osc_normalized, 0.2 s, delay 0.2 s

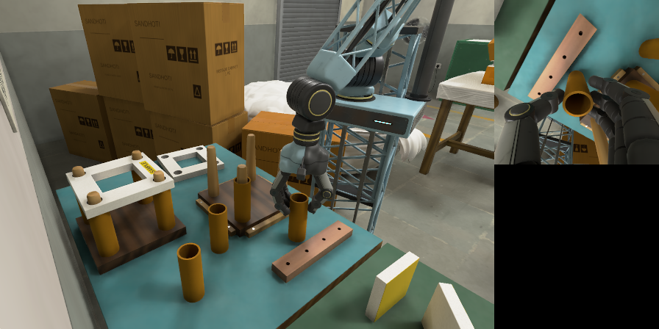R 608 78 1008, 1 1 -100, 34 -94 0, 43, tips 0 -33 175, 30 29 177, 0 33 178, -30 28 177. Base. Camera 1185 343 1453, -70 -53 -47, -60 80 0

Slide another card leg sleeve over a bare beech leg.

[-0.058, -0.064, 0.291, 0.000, 0.000, 0.000, 0.63, 0.000, 0.000, 0.000, 0.000, 0.000, 0.000, 0.000, 0.000, 0.000, 0.000, 0.000, 0.000, 0.000, 0.000, 0.000]
